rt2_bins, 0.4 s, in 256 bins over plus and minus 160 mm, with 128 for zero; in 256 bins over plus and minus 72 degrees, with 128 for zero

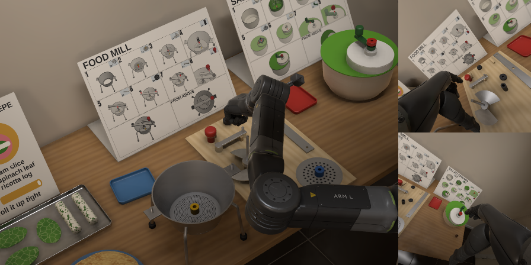R 436 -10 442, 0 0 -100, 100 0 0, 96, tips 15 -12 123, 21 106 124, 4 106 125, -13 107 122, -28 104 102. L 533 392 164, 0 0 -100, -98 -20 0, 71, tips 15 12 123, 15 -106 124, 6 -43 75, -10 -39 69, -22 -39 60. Base. Camera -566 945 1350, 67 -26 -70, -41 -91 -6

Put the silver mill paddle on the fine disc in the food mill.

0 128 128 128 128 128 128 0 128 128 128 128 128 128 128 128 128 128 128 128 128 128 128 128 128 121 128 128 128 103 128 120 128 128 135 128 128 128 128 128 128 128 128 128 128 128 128 128
